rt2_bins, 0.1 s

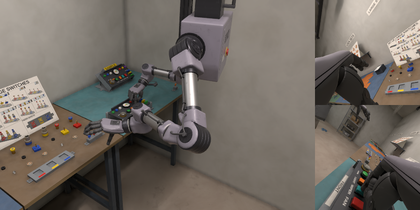R 463 -204 73, 9 33 -94, 24 91 34, 0, tips 21 44 81, 20 47 124, 5 43 75, -11 40 66, -27 37 60. L 378 374 228, 60 22 -77, -72 -26 -64, 96, tips 15 12 123, 26 -105 124, 5 -106 125, -16 -106 122, -40 -102 103. Base. Camera -228 1263 981, 30 -82 -49, -94 -35 1

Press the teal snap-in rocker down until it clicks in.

0 128 128 125 128 128 128 255 128 128 128 128 128 128 128 128 128 128 128 128 128 128 128 128 128 128 128 128 128 0 128 128 128 128 128 128 128 128 128 128 128 128 128 128 128 128 128 128
